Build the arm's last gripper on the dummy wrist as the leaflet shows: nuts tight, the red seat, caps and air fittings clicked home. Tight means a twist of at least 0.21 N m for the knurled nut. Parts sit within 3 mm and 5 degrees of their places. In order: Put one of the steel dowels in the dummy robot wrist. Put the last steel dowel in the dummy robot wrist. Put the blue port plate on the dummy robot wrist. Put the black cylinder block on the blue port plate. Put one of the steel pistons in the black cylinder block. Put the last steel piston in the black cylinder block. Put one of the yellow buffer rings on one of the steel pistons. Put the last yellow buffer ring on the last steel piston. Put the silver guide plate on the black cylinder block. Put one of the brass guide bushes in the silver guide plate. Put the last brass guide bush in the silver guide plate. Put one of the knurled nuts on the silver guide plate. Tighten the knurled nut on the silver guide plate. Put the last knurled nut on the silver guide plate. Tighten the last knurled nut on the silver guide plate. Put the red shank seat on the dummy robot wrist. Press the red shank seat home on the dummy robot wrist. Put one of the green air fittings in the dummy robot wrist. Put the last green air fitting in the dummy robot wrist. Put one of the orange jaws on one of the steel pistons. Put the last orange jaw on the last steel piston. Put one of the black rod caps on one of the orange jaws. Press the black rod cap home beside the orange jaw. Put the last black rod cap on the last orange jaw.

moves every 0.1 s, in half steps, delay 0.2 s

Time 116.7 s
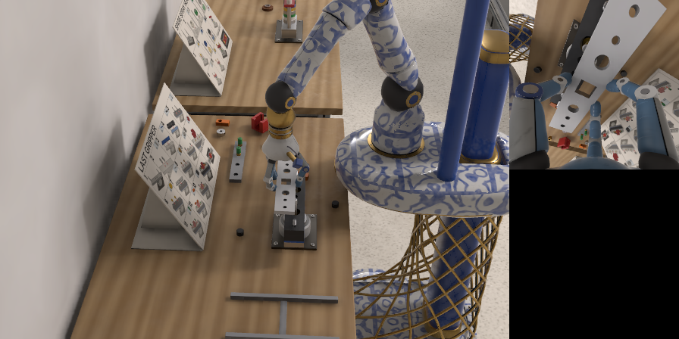C537 R514779612501600500400501507049t500456647i522515644m478516644e566669652

R513498499
R513498499
R513498499500500498500
R511498499
R510500501
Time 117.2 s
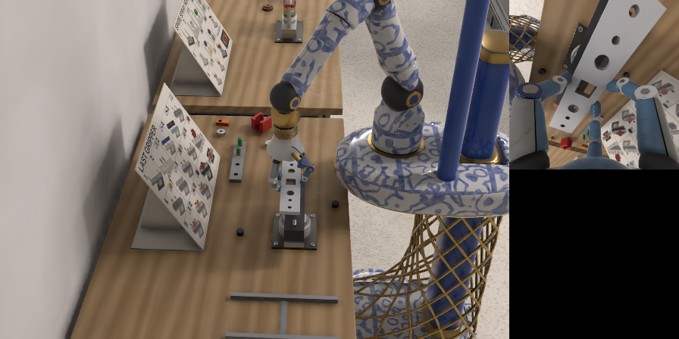C537 R517779612501600500400501507049t500456647i522515644m478516644e568668653

R510500501
R508502500
R504506499
R502508500
R500510500
